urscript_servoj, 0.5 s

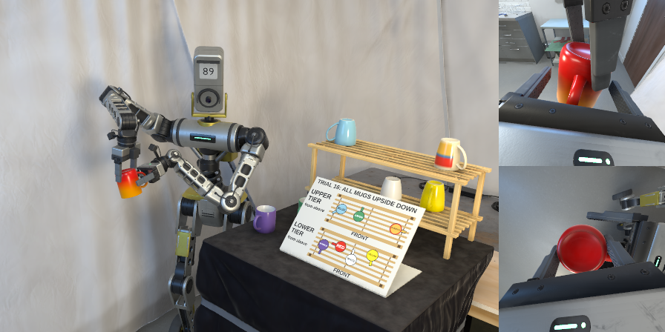R joints 129 23 -125 84 -54 86 141, 476 -152 213, -4 -10 -99, -100 9 4, 76. L joints 38 -7 -60 110 -20 -78 -150, 465 -138 185, 89 -38 -25, -43 -87 -22, 104. Torso joints 457. Base. Camera 1987 796 784, -91 -28 -29, -31 95 3
servoj([2.2542, 0.4075, -2.1813, 1.4612, -0.9494, 1.4967, 2.4609]) # right
rq_move(79) # right
servoj([0.6681, -0.1202, -1.0511, 1.9252, -0.3450, -1.3587, -2.6156]) # left
rq_move(14) # left
set_torso([0.457])
set_base([0.000, 0.000, 0.0000])

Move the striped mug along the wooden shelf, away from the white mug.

servoj([2.2559, 0.4077, -2.1801, 1.4607, -0.9479, 1.4986, 2.4606]) # right
rq_move(102) # right
servoj([0.6795, -0.1241, -1.0442, 1.8891, -0.3369, -1.3305, -2.6081]) # left
set_base([0.000, 0.000, -0.0003])
